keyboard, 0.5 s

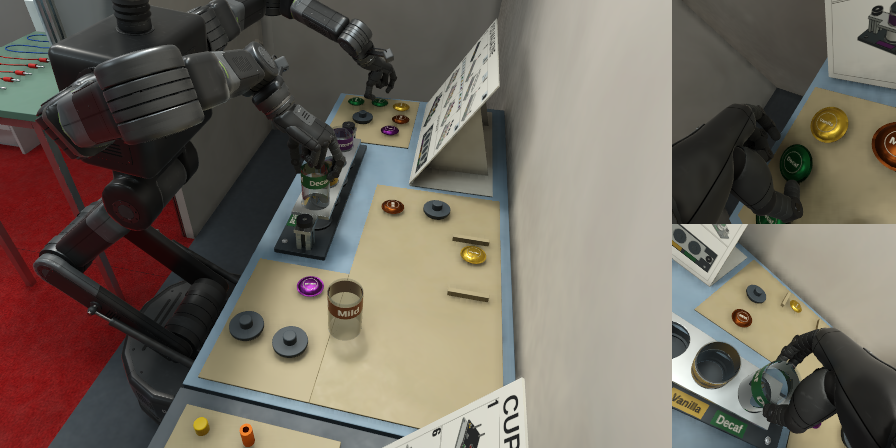R -43 523 778, -1 100 -2, 97 0 -24, 49, tips 16 15 125, 24 78 125, 7 79 125, -10 43 56, -22 42 51. L 130 635 1333, -1 100 0, -69 -1 -72, 35, tips 15 -12 111, 15 -81 112, 6 -44 74, -10 -40 66, -21 -39 59. Base. Camera 660, 0 65 76, 100 0 0

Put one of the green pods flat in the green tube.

R> a1 f5 x15 L> r1 s1
